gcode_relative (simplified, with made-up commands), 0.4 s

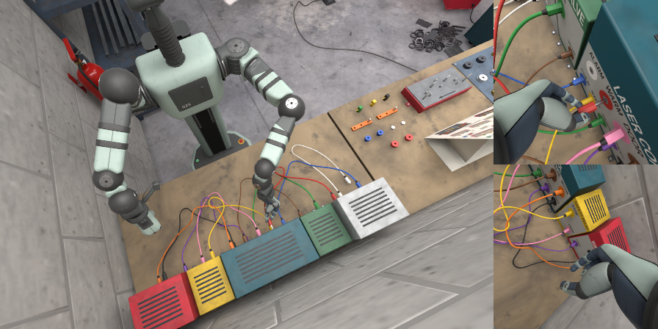R 487 -284 318, -40 -20 -90, 90 8 -42, 12, tips 12 22 105, 13 57 105, 5 36 62, -8 34 55. L 628 78 142, 58 -57 -58, 0 -72 70, 4, tips 15 -27 104, 14 -51 105, 6 -38 52, -9 -37 47. Base. Camera 731 17 1092, -35 7 -93, 40 91 -8

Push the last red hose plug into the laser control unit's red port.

T1 G91 G1 X-0.4 Y0.0 Z0.2 A0.0 B0.0 C0.0 S11.8
T2 G91 G1 X4.6 Y-0.5 Z0.1 A0.0 B0.0 C0.0 S0.0
T2 M100 (thumb) 1.8 -2.7 -1.2
T2 M100 (index) -0.2 3.0 -1.4
